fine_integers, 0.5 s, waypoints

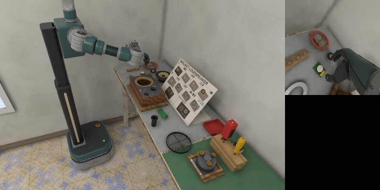R 576 -4 108, 2 -14 -99, 98 19 0, 54, tips 15 12 124, 24 80 126, 6 81 125, -10 40 66, -21 39 60. Base. Camera -82 -1285 898, 36 70 -62, 90 -44 3
57626,-414,10832,19282,23419,-1408,5401,1524,1161,12432,2360,8036,12561,614,8088,12539,-997,3969,6595,-2139,3881,5964,0,0,0

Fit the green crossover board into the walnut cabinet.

57568,-452,9276,19290,23406,-1352,4964,1523,1434,12401,2362,7908,12511,622,7954,12486,-997,4069,6595,-2140,3885,6016,-20,-15,1
